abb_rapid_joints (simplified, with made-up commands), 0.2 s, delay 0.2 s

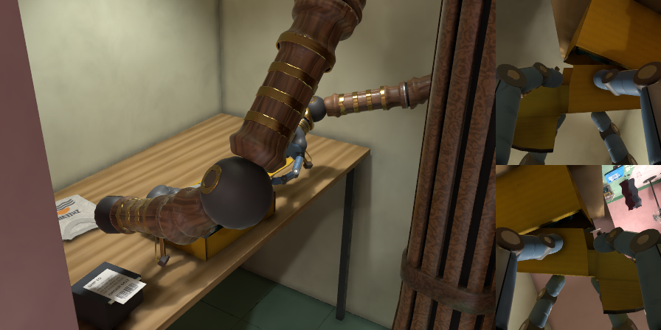R joints 74 30 -110 86 98 -62 -116, 495 14 133, -10 91 -41, -43 33 84, 60, tips 0 -41 179, 39 0 179, 0 39 179, -40 0 179. L joints 101 44 -117 84 113 -71 -130, 463 282 131, 12 -91 -41, 34 42 -84, 59, tips 0 40 178, 40 0 179, 0 -39 179, -40 0 179. Torso joints 596. Base. Camera -461 1039 829, 64 -64 -43, -71 -70 -1
T_ROB_R: MoveAbsJ [73.7,29.9,-109.7,86.0,98.4,-62.0,-115.9], v10, fine, tool0;
T_ROB_R: g_MoveTo 60.2;
T_ROB_R: Set_thumb [0.0,-40.6,179.4];
T_ROB_R: Set_index [39.5,0.0,178.7];
T_ROB_R: Set_middle [0.0,39.3,178.8];
T_ROB_R: Set_ring [-39.7,0.2,178.6];
T_ROB_L: MoveAbsJ [101.3,43.6,-116.9,83.7,113.2,-70.7,-130.2], v10, fine, tool0;
T_ROB_L: g_MoveTo 59.4;
T_ROB_L: Set_thumb [0.0,39.6,178.1];
T_ROB_L: Set_index [39.6,-0.4,178.7];
T_ROB_L: Set_middle [-0.3,-39.4,179.0];
T_ROB_L: Set_ring [-39.5,-0.3,178.6];
Set_torso [595.8];
Set_base [0.0,0.0,0.0];

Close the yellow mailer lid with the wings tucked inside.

T_ROB_R: MoveAbsJ [73.4,29.4,-109.5,85.0,98.6,-62.3,-118.2], v20, fine, tool0;
T_ROB_R: g_MoveTo 59.1;
T_ROB_R: Set_thumb [0.0,-39.5,178.5];
T_ROB_R: Set_index [39.6,0.0,178.7];
T_ROB_R: Set_middle [0.0,39.5,178.9];
T_ROB_R: Set_ring [-39.9,0.2,178.7];
T_ROB_L: MoveAbsJ [101.5,43.1,-117.0,83.3,112.7,-70.7,-131.9], v10, fine, tool0;
T_ROB_L: g_MoveTo 57.1;
T_ROB_L: Set_thumb [0.0,38.9,178.6];
T_ROB_L: Set_index [39.7,-0.4,178.7];
T_ROB_L: Set_middle [1.4,-37.5,178.7];
T_ROB_L: Set_ring [-39.6,-0.3,178.6];
